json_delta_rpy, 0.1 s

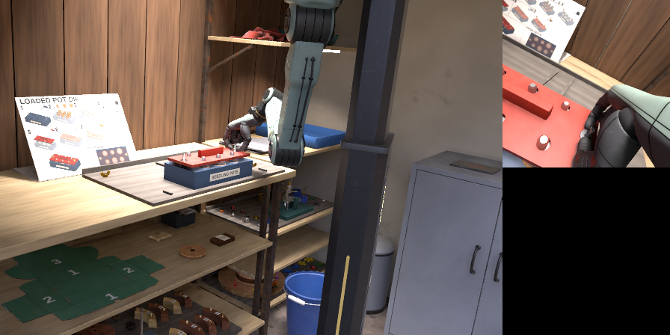R 416 -411 95, 9 15 -98, 92 -39 2, 8, tips 23 36 129, 24 72 131, 8 54 76, -13 51 68. Base. Camera -223 1355 528, 29 -92 -25, -94 -32 8

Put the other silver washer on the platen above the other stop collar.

{"arm": {"grip": 0.00, "thumb": {"thumb_x": 0.1, "thumb_y": -2.0, "thumb_z": 0.4}, "index": {"index_x": -0.3, "index_y": 2.5, "index_z": 0.8}}}
